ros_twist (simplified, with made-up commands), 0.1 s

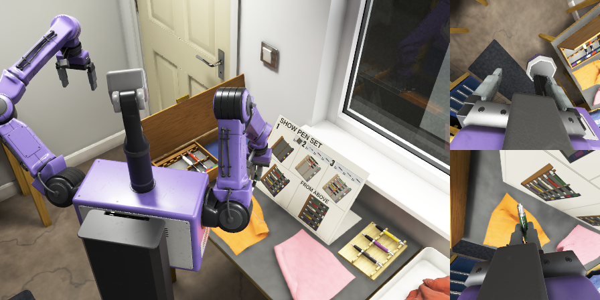R 426 -271 131, 0 -1 -100, -6 -100 1, 13. L 463 361 424, -1 0 -100, 0 -100 0, 94. Base. Camera -761 -372 1309, 74 13 -66, 18 -98 0

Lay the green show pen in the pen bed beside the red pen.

right_twist: {linear: {x: 0.156, y: 0.229, z: -0.016}, angular: {x: 0.00, y: 0.00, z: 0.96}}
right_gripper: {position: 0.008}
left_twist: {linear: {x: 0.000, y: 0.000, z: 0.000}, angular: {x: 0.00, y: 0.00, z: 0.00}}
left_gripper: {position: 0.094}
cmd_vel: {linear: {x: 0.000, y: 0.000}, angular: {z: 0.00}}
